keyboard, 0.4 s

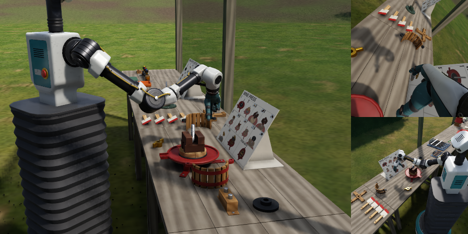R 158 517 1781, -3 98 -20, 10 20 97, 96, tips 15 -12 123, 24 106 124, 6 106 125, -10 40 67, -22 39 60. Base. Camera 684, 0 28 96, 100 1 0

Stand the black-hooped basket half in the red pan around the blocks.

> d2 f1 w2 B 72 22 12.1
